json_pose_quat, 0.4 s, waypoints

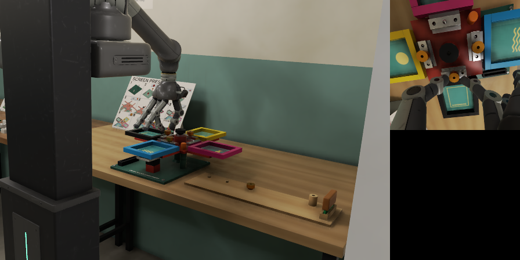R 533 174 941, 0 0 -100, -98 20 0, 25, tips 0 -26 176, 30 124 157, 0 23 178, -30 121 160. Base. Camera -595 -775 1267, 79 57 -22, 59 -80 5
{"arm": {"position": [0.533, 0.174, 0.941], "rotation": [0.001, -0.634, 0.774, -0.002], "gripper": 0.025, "thumb": [0.000, -0.026, 0.176], "index": [0.030, 0.124, 0.157], "middle": [0.000, 0.023, 0.178], "ring": [-0.030, 0.121, 0.160]}, "base": [0.000, 0.000, 0.000]}

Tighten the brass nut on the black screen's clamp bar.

{"arm": {"position": [0.533, 0.172, 0.942], "rotation": [0.001, -0.904, 0.427, -0.001], "gripper": 0.024, "thumb": [0.000, -0.025, 0.176], "ring": [-0.030, 0.124, 0.157]}}
